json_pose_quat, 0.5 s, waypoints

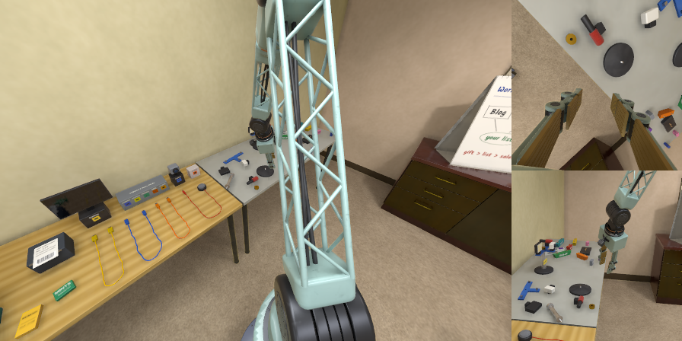R 594 -517 228, 11 -43 -90, 63 -67 40, 60. Camera 42 150 812, 57 -55 -61, -69 -72 0
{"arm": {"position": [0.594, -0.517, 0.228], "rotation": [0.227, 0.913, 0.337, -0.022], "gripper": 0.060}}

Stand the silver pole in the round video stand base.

{"arm": {"position": [0.695, -0.449, 0.179], "rotation": [0.254, 0.768, 0.585, -0.067], "gripper": 0.049}}
